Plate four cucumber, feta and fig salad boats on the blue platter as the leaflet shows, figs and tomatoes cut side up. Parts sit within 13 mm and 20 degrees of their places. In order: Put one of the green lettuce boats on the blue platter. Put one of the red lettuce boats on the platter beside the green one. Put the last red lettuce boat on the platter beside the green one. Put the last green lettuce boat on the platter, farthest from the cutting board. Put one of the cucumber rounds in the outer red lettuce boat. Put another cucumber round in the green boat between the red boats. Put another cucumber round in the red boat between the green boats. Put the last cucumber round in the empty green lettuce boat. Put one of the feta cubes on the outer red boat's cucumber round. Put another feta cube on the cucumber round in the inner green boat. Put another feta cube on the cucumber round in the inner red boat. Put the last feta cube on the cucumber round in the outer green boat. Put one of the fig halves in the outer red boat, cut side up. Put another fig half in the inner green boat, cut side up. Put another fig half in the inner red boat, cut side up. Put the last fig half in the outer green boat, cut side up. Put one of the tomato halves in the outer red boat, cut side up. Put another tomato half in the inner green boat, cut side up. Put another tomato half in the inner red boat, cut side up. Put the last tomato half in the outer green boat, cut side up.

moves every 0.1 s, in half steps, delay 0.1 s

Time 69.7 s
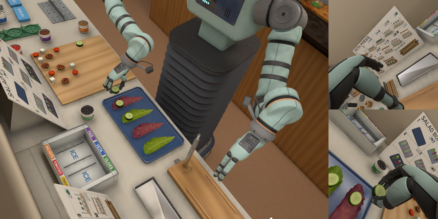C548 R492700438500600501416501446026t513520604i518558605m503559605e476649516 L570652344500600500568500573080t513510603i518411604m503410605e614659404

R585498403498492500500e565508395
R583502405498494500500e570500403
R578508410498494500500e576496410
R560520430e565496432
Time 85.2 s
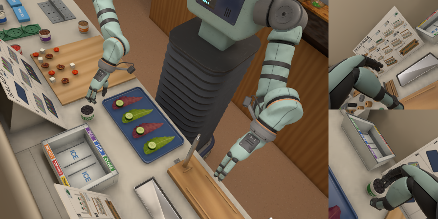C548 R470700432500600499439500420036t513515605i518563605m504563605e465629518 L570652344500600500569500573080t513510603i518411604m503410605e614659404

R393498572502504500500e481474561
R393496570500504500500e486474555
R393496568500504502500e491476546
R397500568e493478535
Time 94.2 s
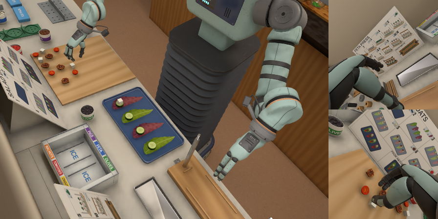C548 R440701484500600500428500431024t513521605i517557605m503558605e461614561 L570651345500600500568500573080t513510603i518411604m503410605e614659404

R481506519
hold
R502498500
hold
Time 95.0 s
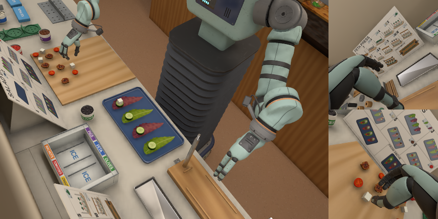C548 R437705487501600500428500431027t513520605i517559605m503559605e462616561 L570652345500600500568500573080t513510603i518411604m503410605e614659404

R502552500
R502546500
R502532502500500502500
R502514502
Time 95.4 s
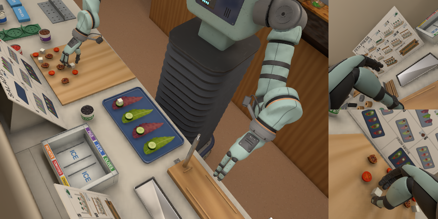C548 R437716486500600500428500430028t513519605i517559605m503559605e463624559 L570652345500600500568500573080t513510603i518411604m503410605e614659404

hold
hold
Rt500504500i500497500m500497500
Rt500509500i500492500m500491500
Rt500506500i500494500m500495500
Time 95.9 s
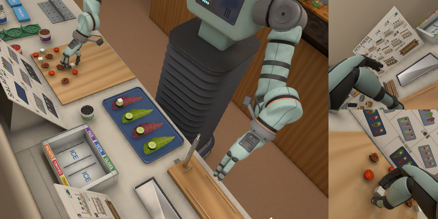C548 R437716486500600500428500430024t513521605i517558605m503558605e463624559 L570652345500600500568500573080t513510603i518411604m503410605e614659404

Rt500506499i500497499m500498499
Rt500500499i500498500m500497500
Ri501500500m500495500
Rt500499500i500501500
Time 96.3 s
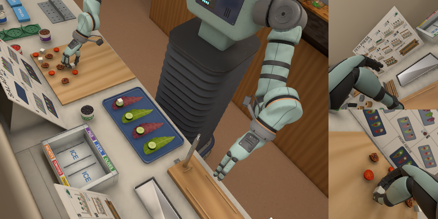C548 R437716486500600500428500430015t513526604i517553605m503553605e463624559 L570652345500600500568500573080t513510603i518411604m503410605e614659404

Rt500502500i500499500m500500499
Rt500508499i500496499m500501499
hold
R502494502i500496499m500498499
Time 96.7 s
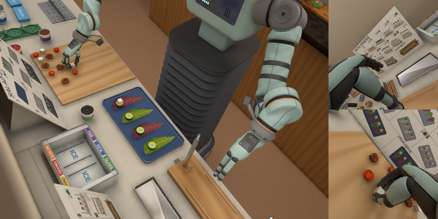C548 R437716486500600500428500430014t513526604i518553605m503552605e463624559 L570652345500600500568500573080t513510603i518411604m503410605e614659404

R502478502i500495499m500496499
R504458497
R518438485t501506498
R536426470500502500500e491458493
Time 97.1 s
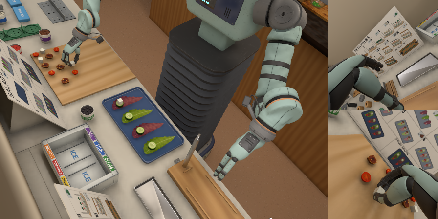C548 R438710486500600500428500430013t512527604i518552605m503552605e462619560 L570652345500600500568500573080t513510603i518411604m503410605e614659404

R561442447502504500500
R582468427502504498500
R591486420500504498500
R595494417500506500500e498546419
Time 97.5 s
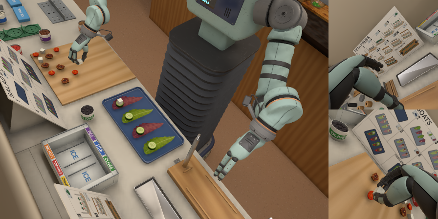C548 R450700475500600500427500432013t513527604i518552605m503551605e461618555 L570652345500600500568500573080t513510603i518411604m503410605e614659404

R595496417500506500500e503546411
R593496417500504500500e511546407
R593498419500504500500e520548402
R593496419500506500500e529544399
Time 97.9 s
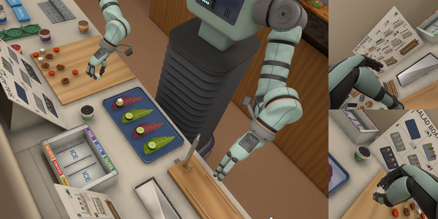C548 R470700456501600500424501435013t513527604i518552605m503551605e461628536 L570652345500600500568500573080t513510603i518411604m503410605e614659404

R593496419500506500500e539542397
R593498419498504502500e550536398
R590502424498504500500e556532403
R579506432500504500500e558528417
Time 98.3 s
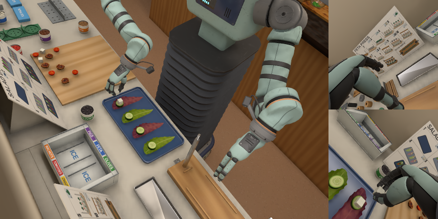C548 R491700438500600501421500438013t513527604i518552605m503551605e470638513 L570652344500600500568500573080t513510603i518411604m503410605e614659404

R556518453e548524442
R531526477498500500500e532518471
R511516492
R502504502
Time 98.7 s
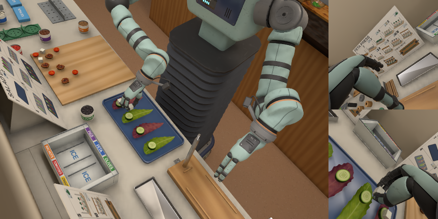C548 R504704426500600501420500440013t513527604i518552605m503551605e481643500 L570652344500600500568500573080t513510603i518411604m503410605e614659404

hold
hold
hold
hold
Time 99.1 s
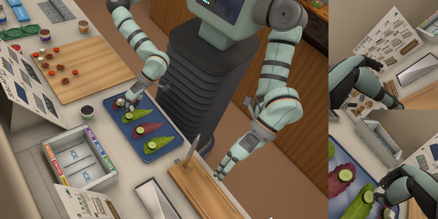C548 R504705426500600500420500440013t513527604i518552605m503551605e481643500 L570652344500600500569500573080t513510603i518411604m503410605e614658404

R499496504
R497496505
hold
hold
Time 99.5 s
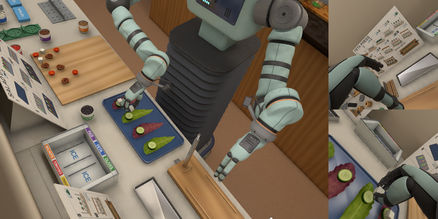C548 R504705426500600500420500440013t513527604i518552605m503551605e481643500 L570652344500600500568500573080t513510603i518411604m503410605e614658404

R500498502
hold
R500506502
R499524504
R497534505
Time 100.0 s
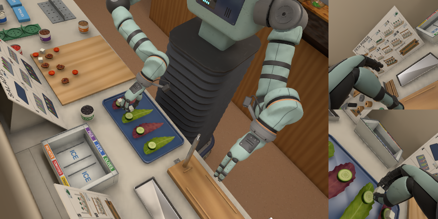C548 R504706426500600500420500440013t513527604i518552605m503551605e481644500 L570652344500600500568500573080t513510603i518411604m503410605e614658404

R498534502
R500526502
R501510504
R501500504
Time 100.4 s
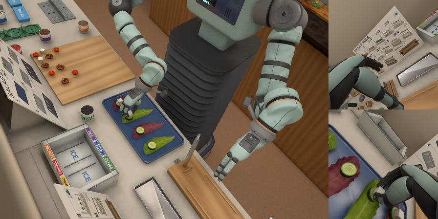C548 R504714426500600500420500440013t513527604i518552605m503551605e484647501 L570652344500600500568500573080t513510603i518411604m503410605e614658404

hold
hold
Rt500503499i500498499m500499499
R500498502t499500500i500499500m500499500
Rt500499500i500501500m500501500
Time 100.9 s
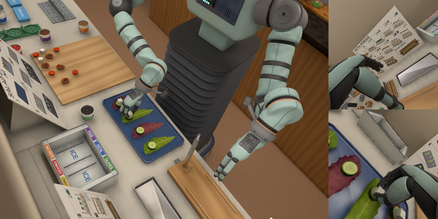C548 R504714426500600500420500440013t513526604i518552605m503552605e484647501 L570652344500600500568500573080t513510603i518411604m503410605e614658404

Rt500499500i500502500m500502500
Rt500498500i500503500m500503500
R498494502t500497500i500503500m500503500
R498478502i500504500m500504500
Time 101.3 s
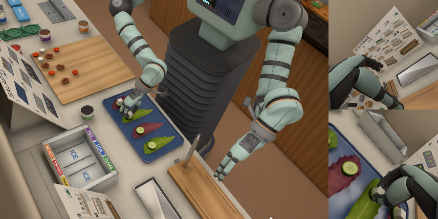C548 R504714426500600500420500440017t512524604i518554605m503554605e484647501 L570652344500600500568500573080t513510603i518411604m503410605e614658404

R497460505500502500500e484482500
R480444517t500499500e470472513
R456436531500504500500e454466531
R428450547500506500500e447464552
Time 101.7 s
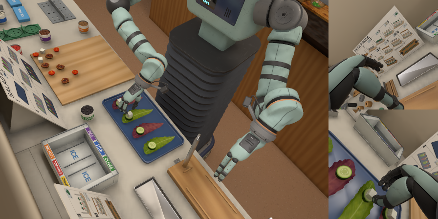C548 R502706428500600500420500440023t512522604i518558605m503557605e480644502 L570652344500600500568500573080t513510603i518411604m503410605e614659404

R406474562500508500500e446468571
R397488568500508500500e451468580
R397496568500508500500e461470579
R397498566500510500500e469470575
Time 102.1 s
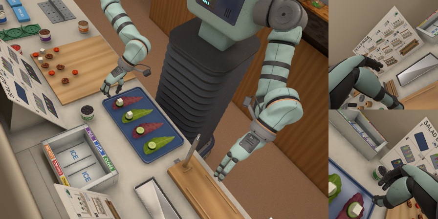C548 R480700441500600499416500445023t512522604i518558605m503557605e466634521 L570652344500600500569500573080t513510603i518411604m503410605e614659404

R397498566502510500500e474470573
R399496566502510500500e480470568
R399496566500510500500e485470563
R399498568500510500500e490470558
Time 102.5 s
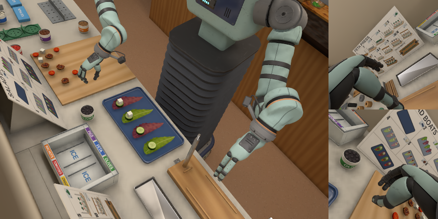C548 R456700456500600500412500452023t512522604i518558605m503557605e461628537 L570652344500600500568500573080t513510603i518411604m503410605e614659404

R399498568500510500500e493472552
R399498566500510502500e496476543
R399498566500510502500e499482536
R399496566500510500500e500480530
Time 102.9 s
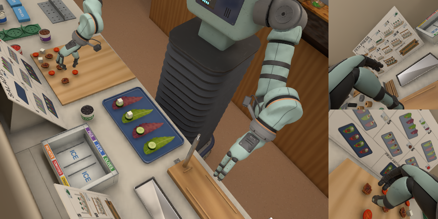C548 R436700468500600500409500458023t512522604i518558605m503557605e460623546 L570652345500600500568500573080t513510603i518411604m503410605e614659404

R401496565498510500500e499484520
R404496563498508502500
R413500557500506502500
R435504542
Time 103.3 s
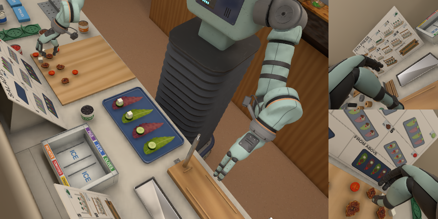C548 R411700484500600500406500465023t512522604i518558605m503557605e460619552 L570652345500600500568500573080t513510603i518411604m503410605e614659404

R459510526500502502500
R482506513
hold
hold
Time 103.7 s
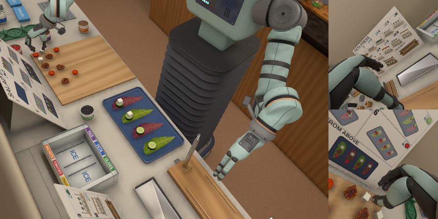C548 R403702489500600500406500466023t512522604i518558605m503557605e460620551 L570652345500600500568500573080t513510603i518411604m503410605e614659404

hold
hold
R504498501
hold
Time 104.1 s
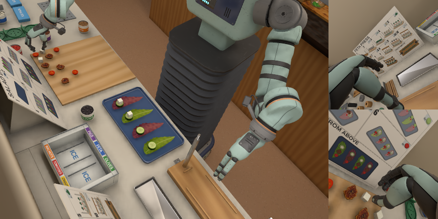C548 R403702489500600500406500466023t512522604i518558605m503557605e460621551 L570652345500600500568500573080t513510603i518411604m503410605e614659404

R504496499
hold
hold
hold
R502510502t500497500i499502500m500502500
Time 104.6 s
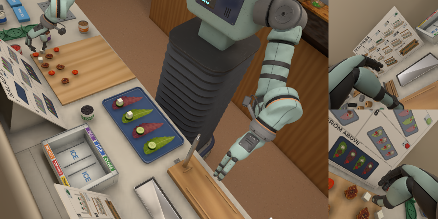C548 R403702489500600500406500466023t512522604i518558605m503557605e460621551 L570652345500600500568500573080t513510603i518411604m503410605e614659404

R502528502
R502542500
R500550500500500500500
R500544502
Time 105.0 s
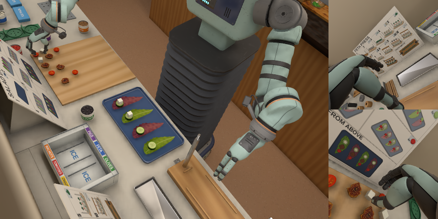C548 R403710489500600500406500466028t512519604i517560605m503559605e461627547 L570652345500600500568500573080t513510603i518411604m503410605e614659404

R502532502
R504516501
hold
hold
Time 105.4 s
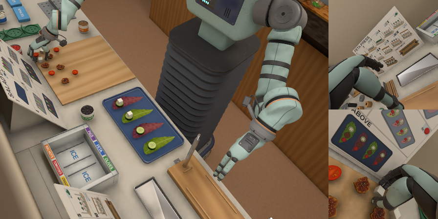C548 R403716489500600500406500466028t512519604i517560605m503559605e462630546 L570652345500600500568500573080t513510603i518411604m503410605e614659404

hold
R502496500t501503500i500497500m500497500
Rt501509500i500491500m500491500
Rt500506500i501494500m500495500
Rt500506499i500497499m501498499
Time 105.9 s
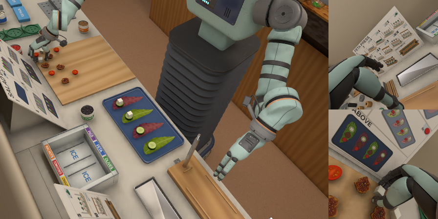C548 R403716489500600500406500466018t513524604i517555606m503554605e462630546 L570652345500600500568500573080t513510603i518411604m503410605e614659404

Rt500501500i500497500m500498500
Rt500499500i500495500m500495500
Ri500501500
Rt500502500i500499500m500500499
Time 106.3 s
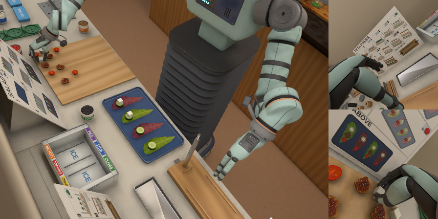C548 R403716489500600500406500466015t513524605i518551606m503551606e462630546 L570652345500600500568500573080t513510603i518411604m503410605e614659404

Rt501508498i500497498m500501499
Rt501509498i500495499
R502494502m500498500
R502476502
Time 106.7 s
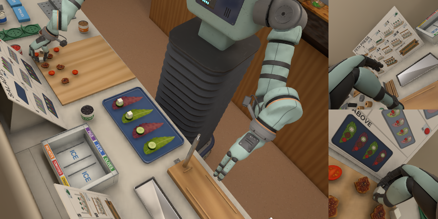C548 R403716489500600500406500466013t513526604i518552605m503552605e462630546 L570652345500600500568500573080t513510603i518411604m503410605e614659404

R506456497e491468509
R522434487500498500500t500506499
R544422471500496500500
R572442451500494498500
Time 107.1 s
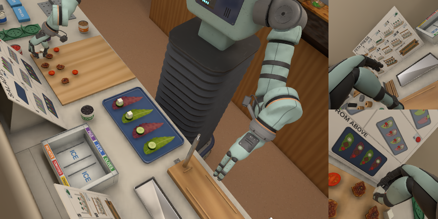C548 R405708487500600500406500465013t513526604i518552606m503552606e461624549 L570652345500600500568500573080t513510603i518411604m503410605e614659404

R596468435500494498500
R607486428500494500500
R608494423500492500500e498516460
R608496425500492498500e499516452
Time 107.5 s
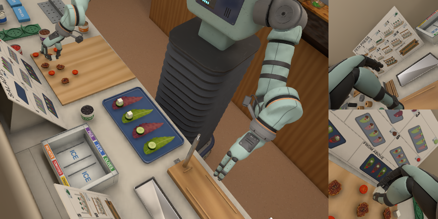C548 R427700472499600500408499461013t513526605i518552606m503552606e460622546 L570652345500600500568500573080t513510603i518411604m503410605e614659404

R607496428500492498500
R607496428500490500500
R607496428500490500500
R607498428500492500500e515528425
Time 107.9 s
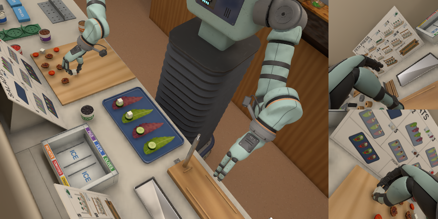C548 R451699456500600500411500454013t513526605i518552606m503552606e462629534 L570652345500600500568500573080t513510603i518411604m503410605e614659404

R607498428500492498500
R607496428500490498500
R607496428500490500500
R605498428500492500500e543524411
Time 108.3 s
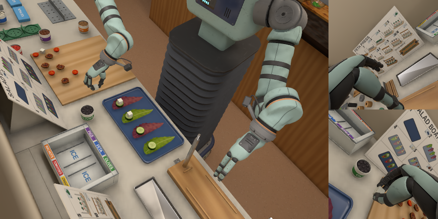C548 R474700439500600500414500448013t513526605i518551606m503552606e468635516 L570652344500600500568500573080t513510603i518411604m503410605e614659404

R605498430500492500500e552518411
R605496430500492500500e560518414
R605496430498492500500e567516417
R601500432498494500500e571514423
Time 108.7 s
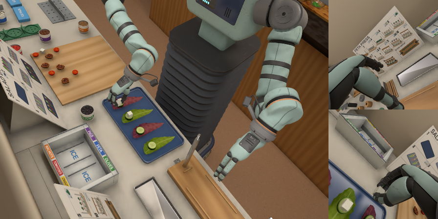C548 R498700423500600501418500443013t513526605i518551606m503552606e481639496 L570652344500600500568500573080t513510603i518411604m503410605e614659404

R592506440498494498500e575512430
R565518458
R535526479498498500500
R513518494
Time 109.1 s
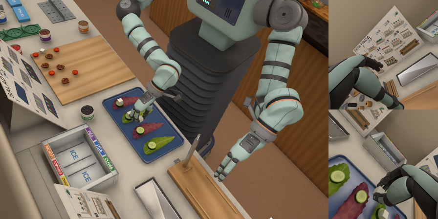C548 R516703411500600500419500441013t513526605i518551606m503552606e495642486 L570652344500600500568500573080t513510603i518411604m503410605e614659404

hold
hold
hold
hold
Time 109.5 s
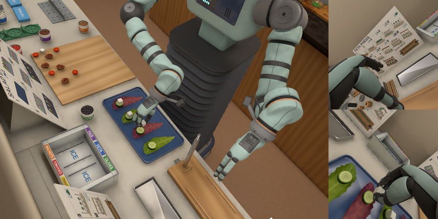C548 R516705410500600500420500441013t513526605i518551606m503552606e495643486 L570652344500600500568500573080t513510603i518411604m503410605e614659404

hold
R499496504
R497496505
hold
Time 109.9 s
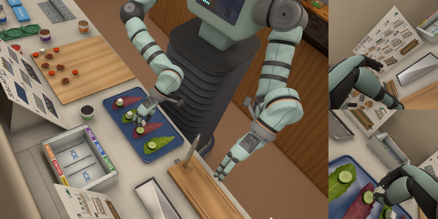C548 R516705410500600500420500440013t513526605i518551606m503552606e495643486 L570652344500600500568500573080t513510603i518411604m503410605e614659404

hold
hold
R501514504
R499532504
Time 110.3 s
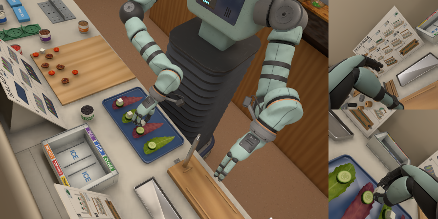C548 R516705410500600500420500441013t513526605i518551606m503552606e495643486 L570652344500600500568500573080t513510603i518411604m503410605e614659404

R499538504
R499534504500500500500
R501518504
hold
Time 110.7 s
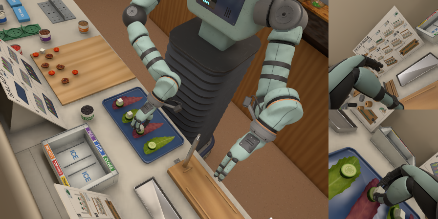C548 R516714411500600500420500440013t513526605i518551606m503552606e498646486 L570652344500600500568500573080t513510603i518411604m503410605e614659404

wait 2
R500498502t500503499i500498499m500499499
Rt501500500i500499500m500499500
Rt500499500i500501500m500501500
Rt500499500i500502500m500502500
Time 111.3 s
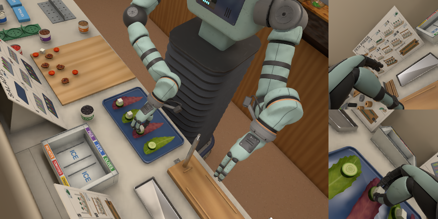C548 R516714411500600500420500440014t513525605i518552606m503552606e498646486 L570652344500600500568500573080t513510603i518411604m503410605e614659404

Rt500498500i500503500m500503500
R498494502t500497500i500503500m500503500
R498480502t500496500i500505500m500505500
R497460507i500503500m500503500e482482499
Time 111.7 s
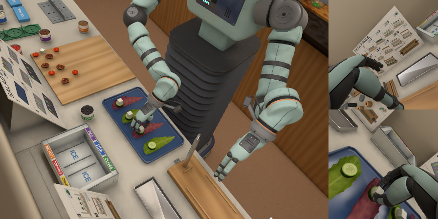C548 R516713410500600500420500440020t513523605i518555606m503555606e497646486 L570652344500600500568500573080t513510603i518411604m503410605e614659404

R479442521500504500500t500499500e461476510
R457434537500508500500e445476526
R434450556500512500500e434484548
R414474573502514500500e431488565
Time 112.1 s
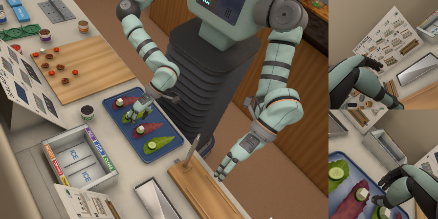C548 R511702414500600499418500443024t513521605i518558606m503558606e489642490 L570652344500600500568500573080t513510603i518411604m503410605e614659404

R405490581502516500500e436490572
R403496579500518500500e442488575
R403498579502520500500e449488576
R405498581502520500500e457484577
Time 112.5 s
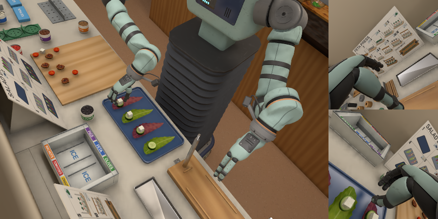C548 R488699433500600499411500455024t513521605i518558606m503558606e472638510 L570652344500600500569500573080t513510603i518411604m503410605e614659404

R405500581502522500500e463482576
R405498579500522502500e468478573
R405498581500522502500e472478573
R405496579500522500500e478474570
